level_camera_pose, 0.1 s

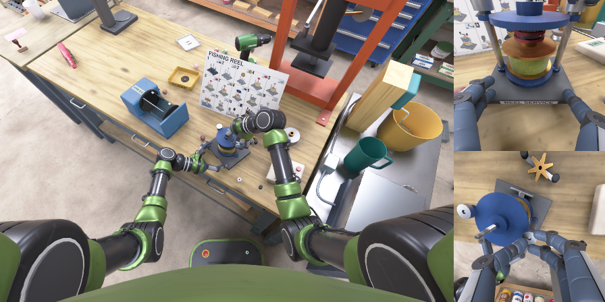R 41 759 429, -13 99 5, 91 14 -39, 4, tips 0 -11 142, 12 15 146, -12 4 143. L -45 868 434, 68 45 58, 62 7 -78, 109, tips 0 63 145, 12 -63 147, -12 -63 146. Base. Camera 1802, 0 89 46, 100 0 0
R510690357487599505591514461004t500500500i500500500m500500500 L489717358568545558562507422109t500500500i500500500m500500500 B500500500

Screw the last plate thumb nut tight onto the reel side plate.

R510690358490599510572514432000t500519490i500480491m500488494 L489720358567547557561508422109i500501500
